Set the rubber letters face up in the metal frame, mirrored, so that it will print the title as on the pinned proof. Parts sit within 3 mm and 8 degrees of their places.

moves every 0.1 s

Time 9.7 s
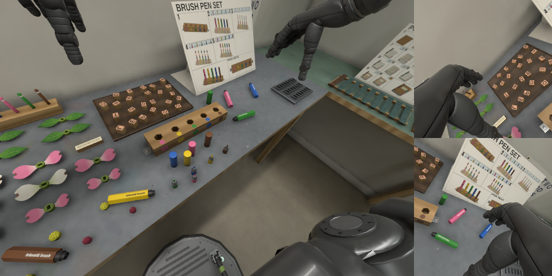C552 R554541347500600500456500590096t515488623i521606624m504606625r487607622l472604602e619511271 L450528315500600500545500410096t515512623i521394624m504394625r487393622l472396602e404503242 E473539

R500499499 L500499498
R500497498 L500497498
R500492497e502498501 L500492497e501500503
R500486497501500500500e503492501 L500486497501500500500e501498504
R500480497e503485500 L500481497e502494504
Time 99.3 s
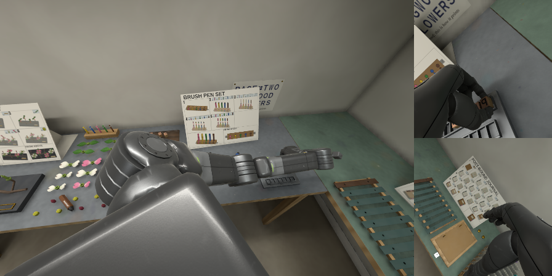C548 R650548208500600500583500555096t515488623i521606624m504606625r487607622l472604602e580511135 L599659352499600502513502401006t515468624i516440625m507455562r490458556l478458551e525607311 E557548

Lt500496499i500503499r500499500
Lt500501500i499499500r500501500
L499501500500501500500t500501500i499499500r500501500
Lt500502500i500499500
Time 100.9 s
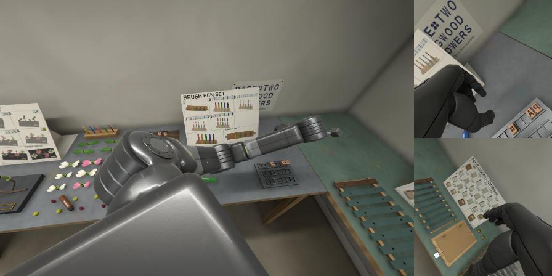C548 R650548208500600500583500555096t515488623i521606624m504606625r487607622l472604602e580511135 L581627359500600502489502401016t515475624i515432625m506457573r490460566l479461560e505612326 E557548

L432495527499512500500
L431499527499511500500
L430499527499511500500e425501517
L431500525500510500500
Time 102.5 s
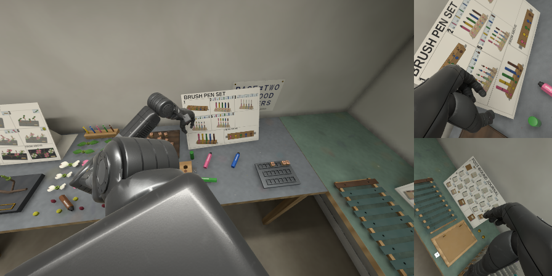C548 R650548208500600500583500555096t515488623i521606624m504606625r487607622l472604602e581511134 L472626377500600500443500418016t515475624i515432625m506457574r490460566l479461560e412604301 E557548

L429500489500506500500
L429502488500505500500
L431507488500504501500
L436519489500504501500
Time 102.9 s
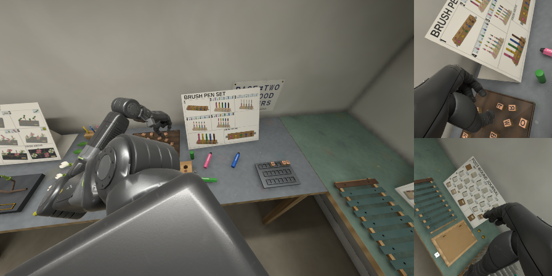C548 R650548208500600500583500555096t515488623i521606624m504606625r487607622l472604602e582511135 L445627372501600501437501422016t515475624i515432625m506457574r490460566l479461560e406600284 E557548

L442533491499504501500
L457548493499504500500
L473555496500503501500
L487550498500503501500
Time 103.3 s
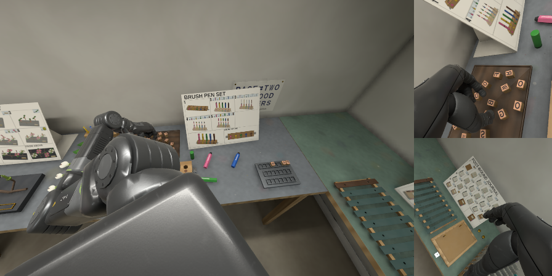C548 R650548208500600500583500555096t515488623i521606624m504606625r487607622l472604602e582511135 L427644369501600500433501425016t515475624i515432625m506457574r490460566l479461560e408602277 E557548

L495535500
L499518500
hold
L501500500
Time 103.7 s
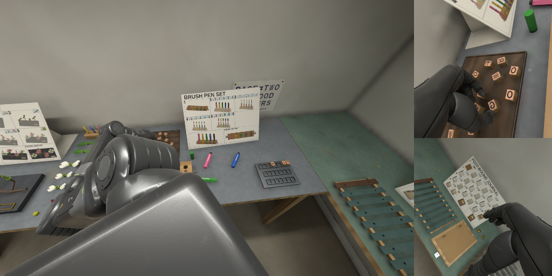C548 R650548208500600500583500555096t515488623i521606624m504606625r487607622l472604602e582511135 L425653369500600500432500427016t515475624i515432625m506457574r490460566l479461560e410605277 E557548

hold
hold
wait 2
L503500501
hold
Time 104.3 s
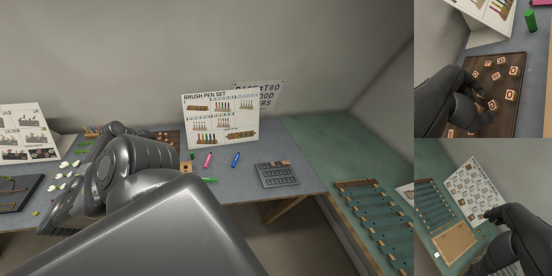C548 R650548208500600500583500555096t515488623i521606624m504606625r487607622l472604602e582511135 L425653369500600500432500426016t515475624i515432625m506457574r490460566l479461560e410605277 E557548

hold
L501499501
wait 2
L500505502500501500500
L499511503
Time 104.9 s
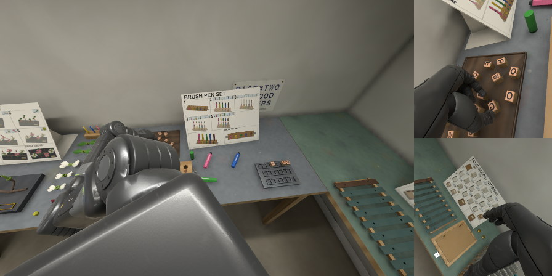C548 R650548208500600500583500555096t515488623i521606624m504606625r487607622l472604602e582511135 L425654369500600500432500427016t515475624i515432625m506457574r490460566l479461560e410605277 E557548

L499516503
L499516501
L500513500
L501509500
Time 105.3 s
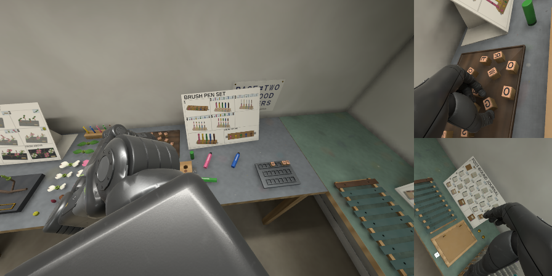C548 R650548208500600500583500555096t515488623i521606624m504606625r487607622l472604602e582511135 L425660369500600500432500427016t515475624i515432625m506457574r490460566l479461560e411607278 E557548

hold
L501502500
hold
hold
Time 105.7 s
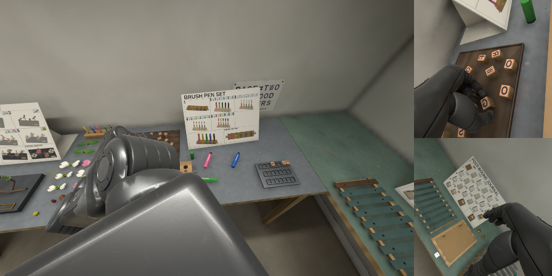C548 R650548208500600500583500555096t515488623i521606624m504606625r487607622l472604602e582511135 L425661369500600500432500427016t515475624i515432625m506457574r490460566l479461560e412608278 E557548

hold
Lt500496500i500505500
L500499501
L500499501500499500500t500496500i501506500
Lt500497500i501506500
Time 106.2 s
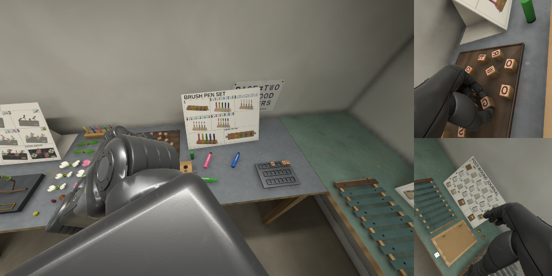C548 R650548208500600500583500555096t515488623i521606624m504606625r487607622l472604602e582511135 L425661370500600500432500427009t515471624i515437626m506457574r490460566l479461560e412608278 E557548

Lt500497500i501506500
L501497500t500496499i500506498
L501488500t502483494i503517493m500500498r500500498l500500498
L502474500500501500500t503471488i505527486m500500497r500500497l501500497
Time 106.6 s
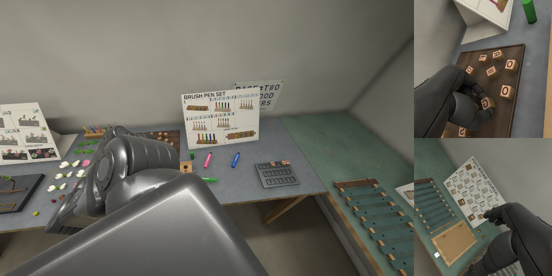C548 R650548208500600500583500555096t515488623i521606624m504606625r487607622l472604602e582511135 L425660369500600500432500426008t515471624i516440626m506457574r490460566l479461560e412607278 E557548

L504456501500500500500t504467486i506530485m500500497
L509442501500499500500m500500497r500500497l501499497
L521437501500497500500m500500497r500500497e489486503
L536440501499496500500m500500497l500500498e500500510
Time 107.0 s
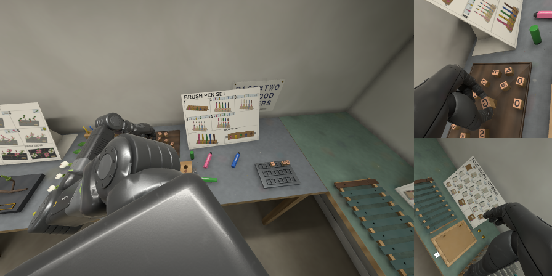C548 R650547208500600500583500555096t515488623i521606624m504606625r487607622l472604602e582511135 L428640370500600501433500426006t515469624i516441625m507457569r491460561l479460555e407601278 E557548

L551455501499496500500m500500497r500500497l500500498e508510515
L563470501499495500500e509512519
L570485500500495500500i506530485m500500497r499499497l500499498e509511521
L573493500500494500500e512512525
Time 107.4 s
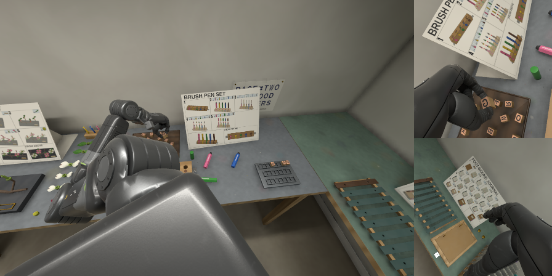C548 R650548208500600500583500555096t515488623i521606624m504606625r487607622l472604602e582511135 L450626370499600500438500421006t515469624i516441625m507456566r490460558l479460553e410605285 E557548

L574498500500494499500e513510531
L574499500500494499500m500499498r500499499l500499498e514507537
L575500499500493500500
L574500498500492500500
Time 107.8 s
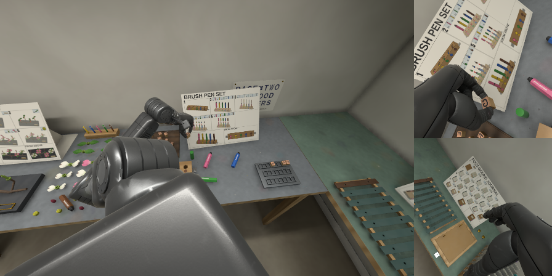C548 R650547208500600500583500555096t515488623i521606624m504606625r487607622l472604602e582511135 L479626369499600500445500417006t515469624i516441625m507456563r490458557l478458551e415608299 E557548

L574500496500492500500r500499499
L574499495500492499500
L574499493500491499500
L573500491500491500500e562513541
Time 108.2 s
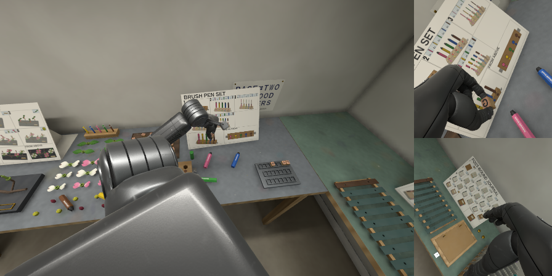C548 R650547208500600500583500555096t515488623i521606624m504606625r487607622l472604602e581511134 L507626367500600500455500411006t515469624i516441625m507455563r490458556l478458551e431612318 E557548

L573500489500491500500
L574499488500490500500
L574499486500489499500
L573499485500489500500
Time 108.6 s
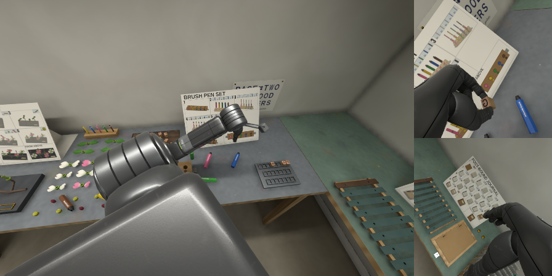C548 R650548208500600500583500555096t515488623i521606624m504606625r487607622l472604602e581511134 L535626363499600500468500405006t515469624i516441625m507455563r490458556l478458551e460618329 E557548

L572500484500489500500e584507492
L572500483500489500500
L572501482500488499500
L570504483500488499500
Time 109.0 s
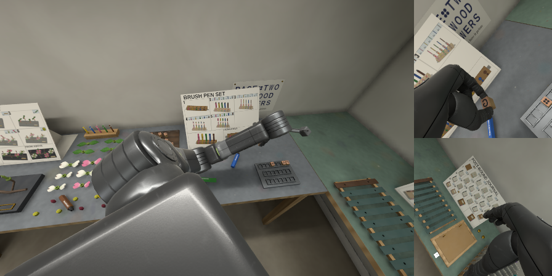C548 R650548208500600500583500555096t515488623i521606624m504606625r487607622l472604602e581511134 L563626357499600500483500401006t515469624i516441625m507455563r490458556l478458551e491618325 E557548

L566516483500487500500e561486482
L559530485500487500500e550487480
L544546490500486500500e535493478
L529554493500487499500e524498477
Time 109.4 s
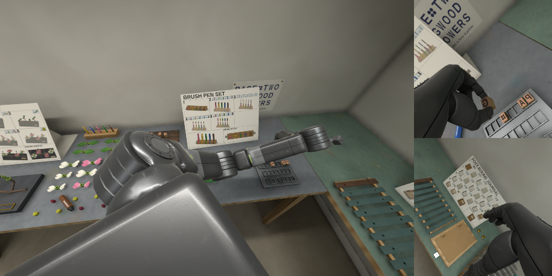C548 R650548208500600500583500555096t515488623i521606624m504606625r487607622l472604602e580511135 L584634352498600500498500400006t515469624i516441625m507455563r490458556l478458551e512613317 E557548

L513550496500489499500
L504537499500493499500
L499521501500496499500
hold
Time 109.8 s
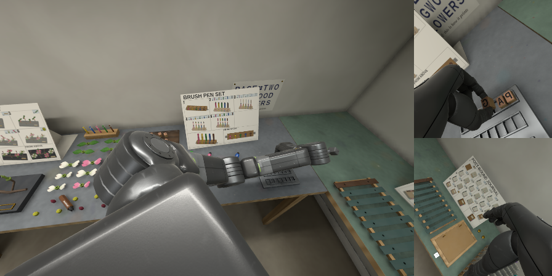C548 R650548208500600500583500555096t515488623i521606624m504606625r487607622l472604602e580511135 L590652350498600500512500401006t515469624i516441625m507455563r490458556l478458551e516614312 E557548

hold
L498500500
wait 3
L497499500
hold
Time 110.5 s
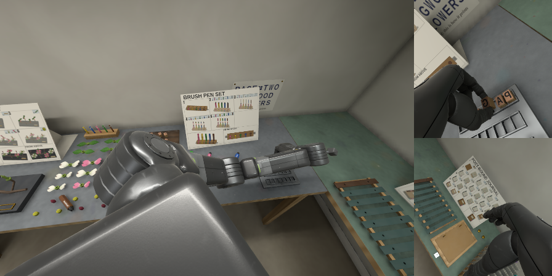C548 R650548208500600500583500555096t515488623i521606624m504606625r487607622l472604602e580511135 L590652350499600500512500401006t515469624i516441625m507455563r490458556l478458551e515614312 E557548

hold
L498499501
hold
hold
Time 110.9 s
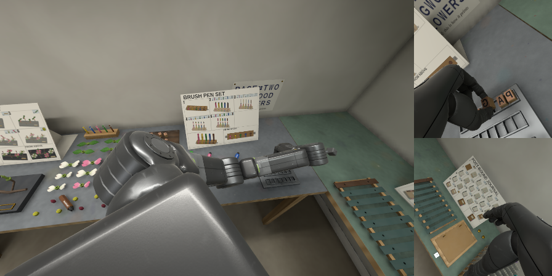C548 R650548208500600500583500555096t515488623i521606624m504606625r487607622l472604602e580511135 L589652350499600500512500401006t515469624i516441625m507455563r490458556l478458551e515614312 E557548

L499502500500499499500
L499504501500498499500
L498507501
L499508501
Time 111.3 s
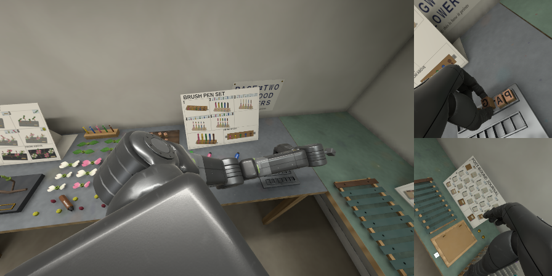C548 R650548208500600500583500555096t515488623i521606624m504606625r487607622l472604602e580511135 L589654350499600500514500401006t515469624i516441625m507455563r490458556l478458551e515614312 E557548

L498507500
hold
hold
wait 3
L500500501
